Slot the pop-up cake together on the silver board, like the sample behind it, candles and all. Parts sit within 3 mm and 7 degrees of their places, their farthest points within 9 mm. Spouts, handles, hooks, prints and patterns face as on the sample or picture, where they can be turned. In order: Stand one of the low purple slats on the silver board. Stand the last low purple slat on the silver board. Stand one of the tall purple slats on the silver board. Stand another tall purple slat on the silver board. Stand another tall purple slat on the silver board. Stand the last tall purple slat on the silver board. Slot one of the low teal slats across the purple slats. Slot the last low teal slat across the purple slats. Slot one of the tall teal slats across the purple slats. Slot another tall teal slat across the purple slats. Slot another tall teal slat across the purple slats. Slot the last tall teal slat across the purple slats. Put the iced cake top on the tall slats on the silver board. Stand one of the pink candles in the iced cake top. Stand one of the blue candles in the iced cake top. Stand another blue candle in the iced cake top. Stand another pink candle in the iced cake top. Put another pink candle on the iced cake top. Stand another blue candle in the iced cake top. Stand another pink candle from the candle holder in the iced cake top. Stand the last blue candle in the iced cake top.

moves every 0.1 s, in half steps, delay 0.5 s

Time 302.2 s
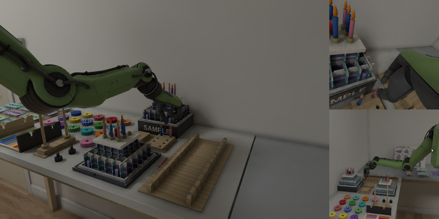C517 R504571446502597522597492524005t515532624i515562626m506543574r490541566e437525368

R502542502500496500500
R500526500
hold
hold
hold
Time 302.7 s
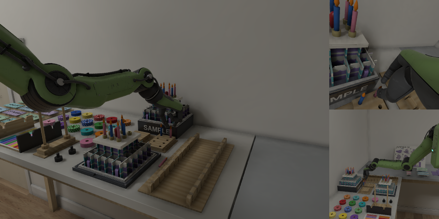C517 R505576448502598522596492527005t515532624i515562626m506543574r490541566e436524370

Rt500505500i501493500
hold
Rt500505500i501492499
Ri500494499
Rt501504498i501494498r500500499
Rt501507497i501493497m500500497r500500497
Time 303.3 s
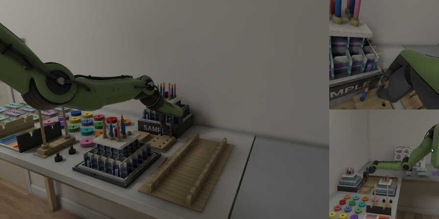C517 R505580448501597522596492528005t515532624i515562626m506543574r490541566e436524372

Rt501508498i501493498
Rm500500497r500500497
Rm500500497r500500497
hold
Rm500500497r500501498
